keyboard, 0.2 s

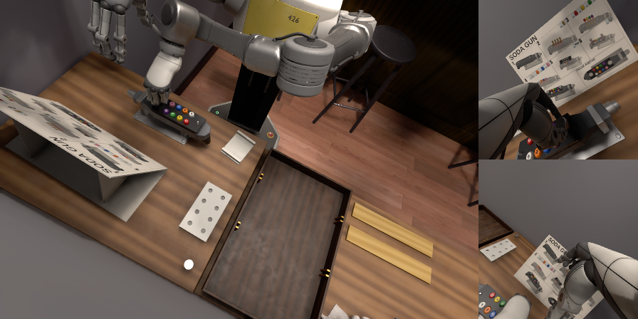R -152 392 450, 0 100 0, -35 0 -94, 104, tips 9 -10 133, 25 112 135, 7 113 135, -11 113 131. L -125 633 487, 1 100 0, 38 0 92, 9, tips 16 -33 133, 17 -67 135, 7 -48 74, -11 -44 66. Base. Camera 766, 17 89 42, 98 -19 0

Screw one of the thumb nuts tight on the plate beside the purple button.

R> d1 L> s1 e21 x9 middle 0 0 -1 ring 0 -1 -3
